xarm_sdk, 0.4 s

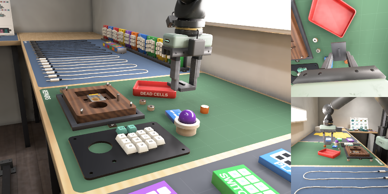R 183 -598 58, 0 0 -100, 2 -100 0, 43. Base. Camera -315 -247 235, 84 -42 -34, -43 -90 3
arm.set_servo_cartesian([182.9, -598.2, 58.2, -179.7, 0.3, 1.1])
arm.set_gripper_position(332)
base.move(0.0, 0.0, 0.0)

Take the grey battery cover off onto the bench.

arm.set_servo_cartesian([176.5, -614.5, 20.0, -180.1, 0.2, 1.2])
arm.set_gripper_position(254)
base.move(-0.1, 0.0, 0.0)
